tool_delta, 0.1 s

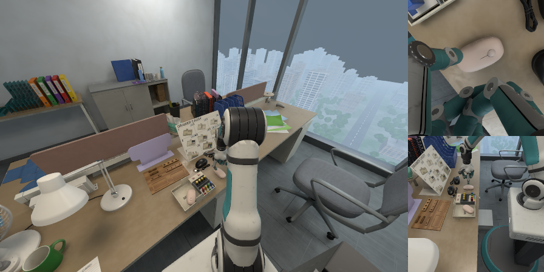R 104 695 612, 0 100 0, 66 0 75, 72, tips 0 -39 147, -20 7 91, 28 38 147, -27 38 147, 14 4 117. Base. Camera 1551, 0 60 80, 100 0 0

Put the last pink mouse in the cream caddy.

R499511530500500512499t500500500i500499502m500500500r500500500l503501495 B500500500
